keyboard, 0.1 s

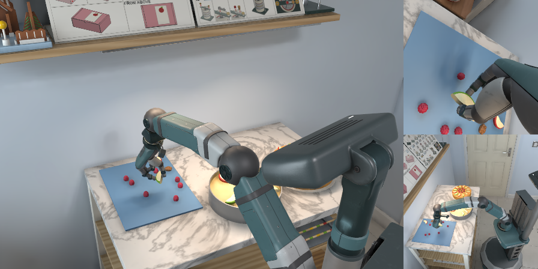R -138 806 1124, 45 87 19, -89 44 9, 11, tips 15 27 124, 15 63 125, 6 44 69. Base. Camera 894, 1 50 87, 100 -1 0

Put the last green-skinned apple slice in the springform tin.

> d16 r2 s1 k2 q7 l3 x11
